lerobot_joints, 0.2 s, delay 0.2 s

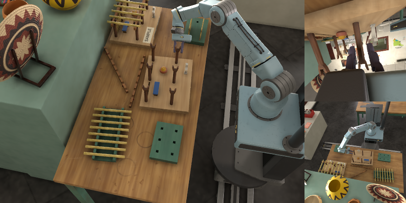R joints 43 64 4 68 -4 115 -5, 540 -254 91, -7 85 -52, -100 -8 0, 26. Torso joints 508. Base. Camera 459 825 1294, 10 -52 -85, -98 -19 0
{"j1.pos": 42.5, "j2.pos": 64.3, "j3.pos": 4.4, "j4.pos": 68.3, "j5.pos": -3.6, "j6.pos": 115.3, "j7.pos": -4.8, "grip.pos": 36, "t1.pos": 507.9, "forward.pos": 0.0, "left.pos": 0.0, "turn_left.pos": 0.0}

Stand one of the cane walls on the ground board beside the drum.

{"j1.pos": 41.5, "j2.pos": 57.3, "j3.pos": -4.0, "j4.pos": 65.2, "j5.pos": -7.3, "j6.pos": 106.9, "j7.pos": 1.1, "grip.pos": 22, "t1.pos": 507.8, "forward.pos": 0.0, "left.pos": 0.1, "turn_left.pos": 0.0}
